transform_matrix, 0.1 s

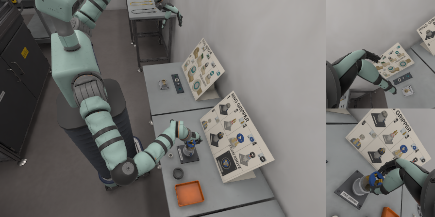R 409 -420 141, 0 0 -100, 98 -21 0, 42, tips 13 10 104, 18 65 105, 3 65 105. L 476 38 545, 0 0 -100, -100 0 0, 81, tips 13 10 103, 18 -89 104, 3 -90 105. Base. Camera 88 -750 960, 26 57 -78, 92 -39 2
right matrix: 0.208 0.978 0.003 0.409 0.978 -0.208 -0.004 -0.420 -0.004 0.004 -1.000 0.141; gripper: 0.042; thumb: 0.013 0.010 0.104; index: 0.018 0.065 0.105; middle: 0.003 0.065 0.105
left matrix: 0.001 -1.000 0.000 0.476 -1.000 -0.001 0.002 0.038 -0.002 0.000 -1.000 0.545; gripper: 0.081; thumb: 0.013 0.010 0.103; index: 0.018 -0.089 0.104; middle: 0.003 -0.090 0.105
base: 0.000 0.000 0.000

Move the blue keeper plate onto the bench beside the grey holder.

right matrix: 0.242 0.970 -0.007 0.405 0.970 -0.242 -0.001 -0.414 -0.003 -0.006 -1.000 0.161; gripper: 0.028; thumb: 0.014 0.020 0.104; index: 0.017 0.058 0.104; middle: 0.003 0.061 0.104
left matrix: 0.001 -1.000 -0.001 0.475 -1.000 -0.001 0.002 0.038 -0.002 0.001 -1.000 0.545
